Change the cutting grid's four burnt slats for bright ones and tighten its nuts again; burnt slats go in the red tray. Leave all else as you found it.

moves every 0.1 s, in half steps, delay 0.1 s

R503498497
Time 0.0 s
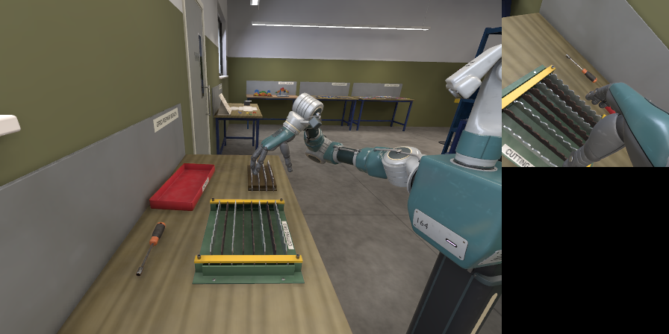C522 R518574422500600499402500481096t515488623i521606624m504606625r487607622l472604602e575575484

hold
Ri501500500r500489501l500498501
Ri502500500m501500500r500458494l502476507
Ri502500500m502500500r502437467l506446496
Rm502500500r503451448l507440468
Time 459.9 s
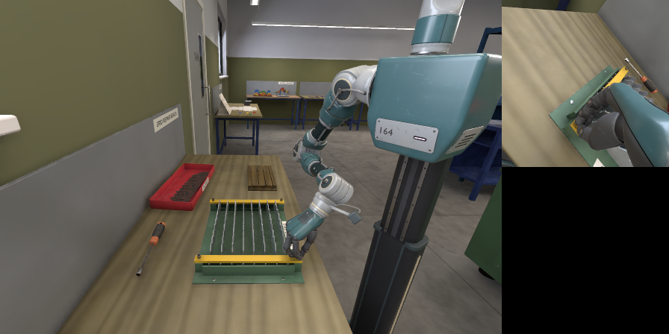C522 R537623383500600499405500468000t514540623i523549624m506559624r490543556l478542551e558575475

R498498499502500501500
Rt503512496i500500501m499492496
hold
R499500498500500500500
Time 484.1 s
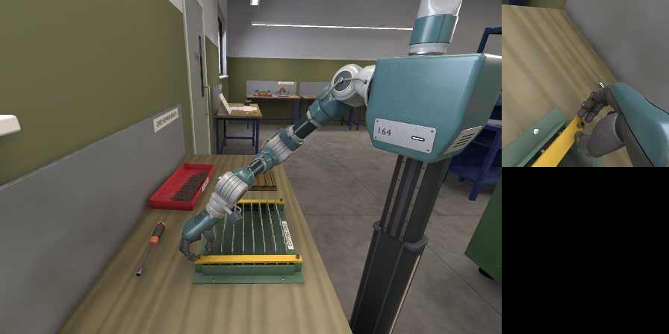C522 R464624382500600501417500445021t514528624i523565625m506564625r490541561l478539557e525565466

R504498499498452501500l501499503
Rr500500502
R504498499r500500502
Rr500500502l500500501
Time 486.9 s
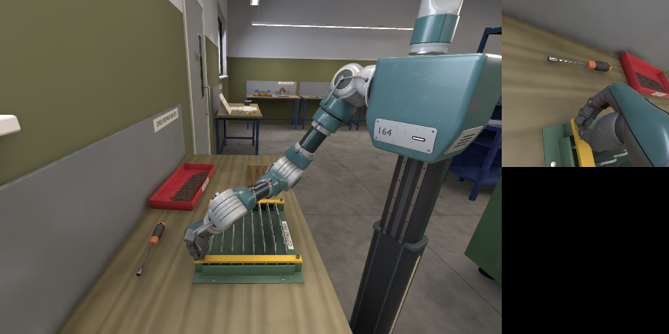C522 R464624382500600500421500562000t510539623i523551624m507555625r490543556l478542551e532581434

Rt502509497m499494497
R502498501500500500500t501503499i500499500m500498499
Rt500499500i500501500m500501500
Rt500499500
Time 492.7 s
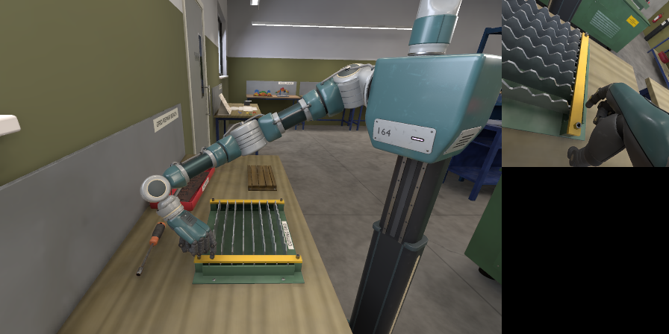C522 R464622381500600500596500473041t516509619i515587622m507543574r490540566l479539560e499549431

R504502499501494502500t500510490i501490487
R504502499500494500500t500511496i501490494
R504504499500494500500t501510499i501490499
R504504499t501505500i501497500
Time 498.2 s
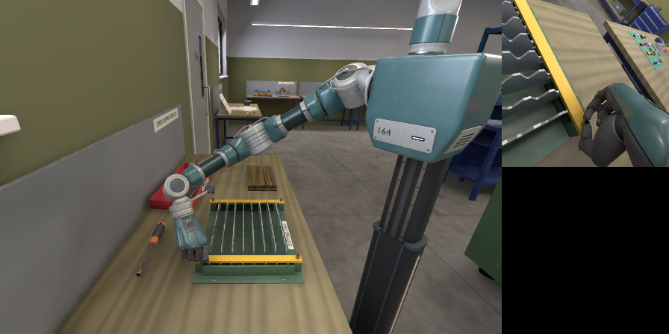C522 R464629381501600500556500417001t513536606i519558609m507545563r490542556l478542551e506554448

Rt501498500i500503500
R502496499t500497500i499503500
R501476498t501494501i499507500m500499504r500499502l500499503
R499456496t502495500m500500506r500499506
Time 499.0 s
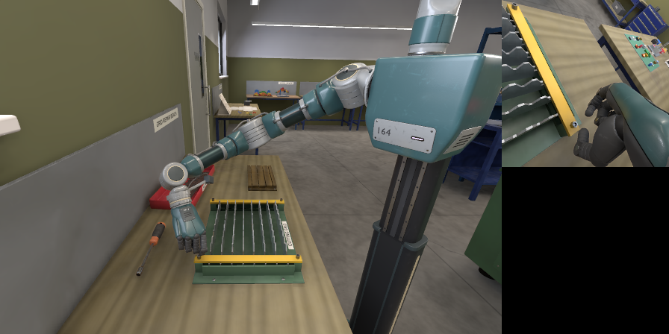C522 R463619381500600501556500417010t517529607i518565608m506544572r490540562l478539556e504550452

Rr500499503
Rm500500501
R506498498498502501500r500501501l500500501
R520496498498508501500r500501501
R540494501501514502500
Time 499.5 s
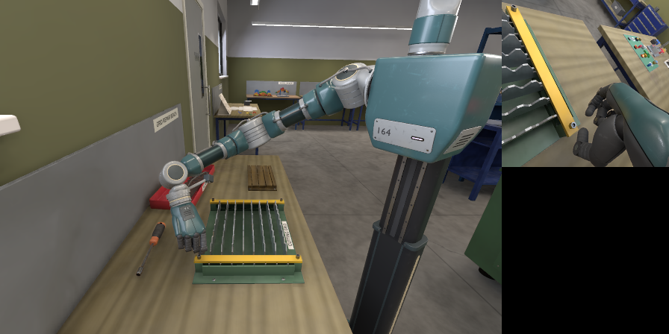C522 R464619381500600500555500417010t517529606i518565608m506544574r490540565l479539559e505550454

R564496504501524502500
R585498504500532500500
R603500503500540500500
R613500502500544500500
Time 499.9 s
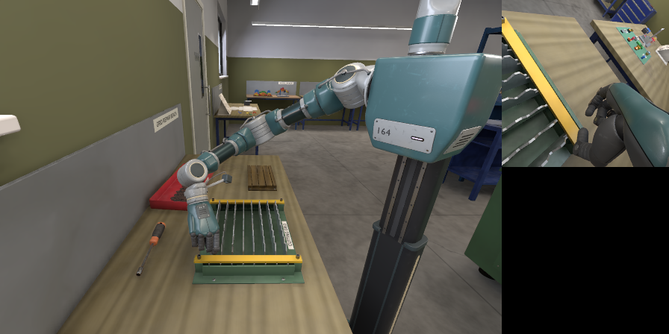C522 R478618382499600501538501407010t517529606i518565608m506544574r490540566l479539559e513548469

R620498502500546500500
R621498501498546501500
R623498501498546499500
R625500500499544498500
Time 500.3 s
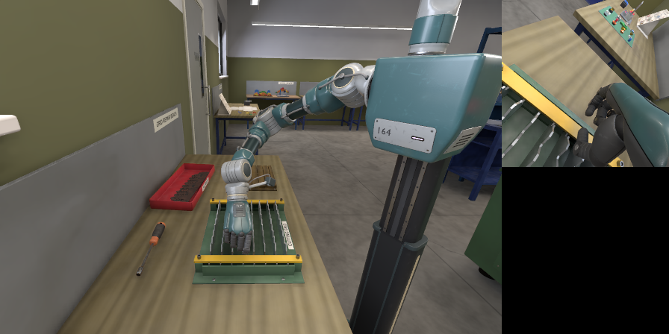C522 R507618383500600501500501400010t517529606i518565608m506544574r490540566l479539559e522544483

R621500500500544500500
R612498498498544501500
R596498501498540501500
R580500501501532502500
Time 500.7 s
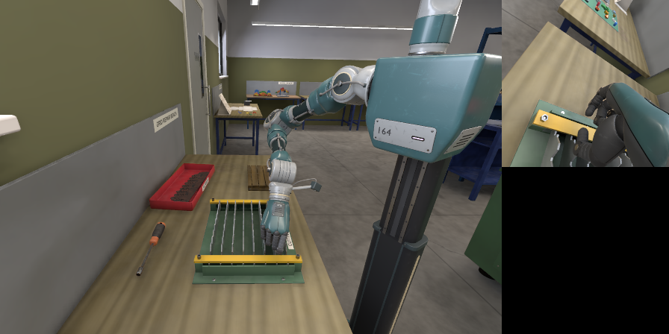C522 R528617383500600500472500404010t517529606i518565608m506544574r490540566l479539559e535553487

R550508500501520502500
R527516498500510500500
R510514499
hold
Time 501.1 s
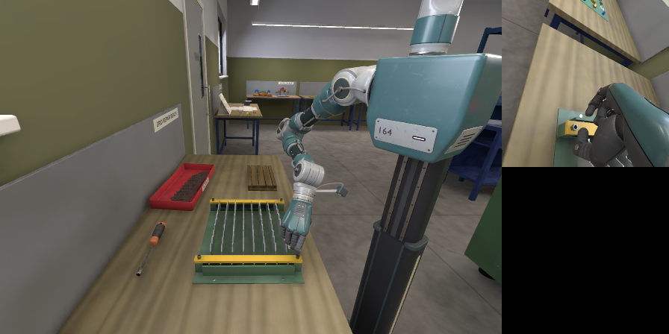C522 R537619383500600500459500409010t517529606i518565608m506544574r490540566l479539559e543558487

hold
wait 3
R499502498
hold
R499500498
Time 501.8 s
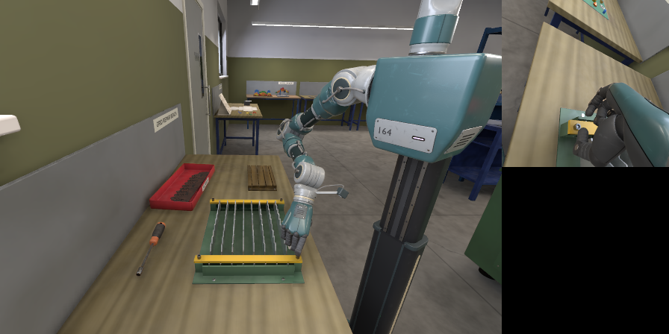C522 R537619383500600500459500409010t517529606i518565608m506544574r490540566l479539559e542558487

hold
hold
R500514500500476500500
R498526501502454499500
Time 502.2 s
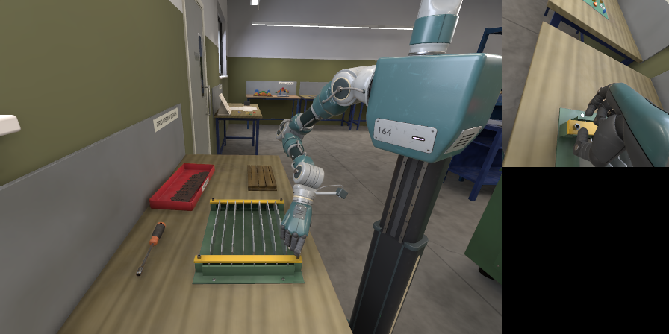C522 R537620383500600500465500406010t517529606i518565608m506544574r490540566l479539559e540557487

R494528502500466500500
R498524499500488500500
R504522499
R506518498
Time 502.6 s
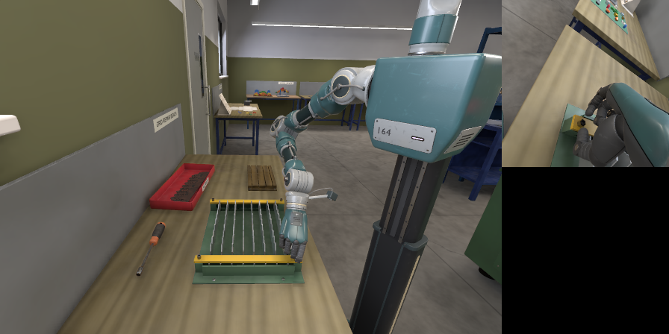C522 R536626383500600500480500402010t517529606i518565608m506544574r490540566l479539559e536555486

R504512499
hold
hold
hold
Rt500505500i500495500
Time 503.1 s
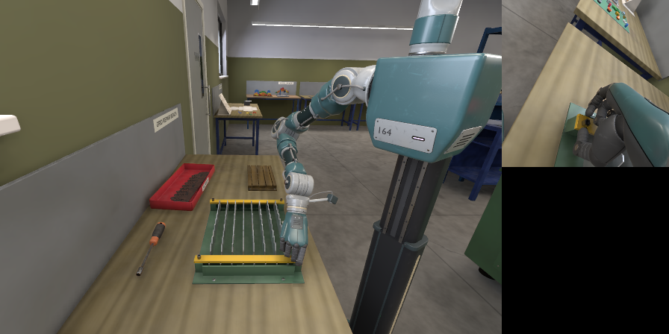C522 R536627383500600500480500402010t517529606i518565608m506544574r490540566l479539559e537556486

hold
Ri500495500
Ri501495500
Rt500501500i501495500
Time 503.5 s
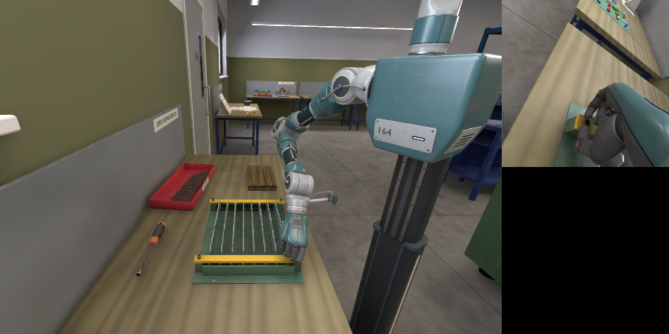C522 R536627383500600500480500402002t517534607i518560608m506544574r490540566l479539559e537556486

Rt500501500i500495500
Rt500503500i499500500
Rt500499500i500499500
Rt501509494i502489493m500500499r500500499l500501499
Rt503520486i505479485m500500497r500500497l500500498
Rt504526481i507474478l501500497
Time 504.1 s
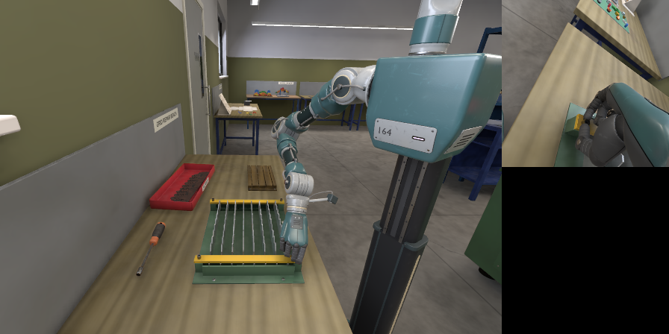C522 R536627383500600500480500402000t518536606i518557608m506544572r490540564l479539558e537556486

Rm500500497r500500497l501501497
Rt504526481i507473478m500500497r500500497l501501497
Ri507473477m500500497r500500497
R502500499500502500500t504526480m500500497r500500497l500500498
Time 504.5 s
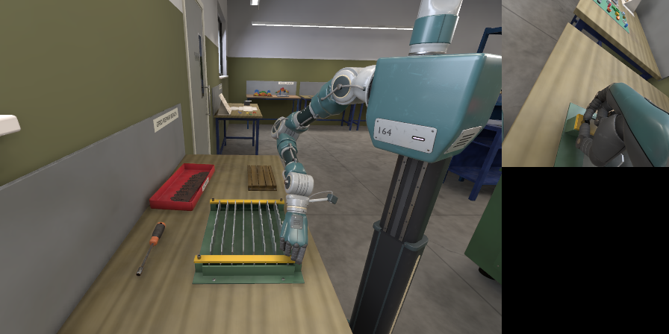C522 R536627383500600500480500402000t518537606i518557609m506544569r491540560l479540555e537556486

R502500499500504500500
R502500499500510500500m500500497r500501498l500500498
R502500499500518500500
R502500499501530502500m500500497r499501498l500501498
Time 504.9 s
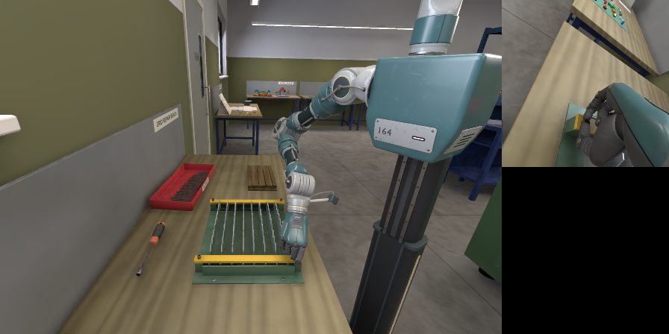C522 R536627383500600500473500404000t518537606i518557609m506544565r491541558l479540553e540557486

R502500499501542502500
R502500499500550500500
R502500501500552500500m500501499r500502499l500501499
R502500501500552500500
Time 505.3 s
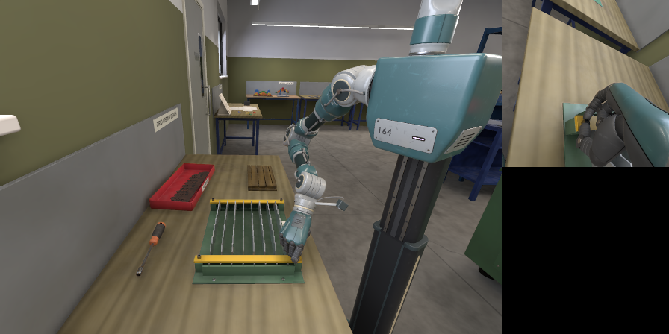C522 R536627384500600499441499419000t517537606i518558609m506544563r490542556l478541551e553565485

R502500501500548500500
R502500501502540499500
R502500501502534499500
R502500501500526500500
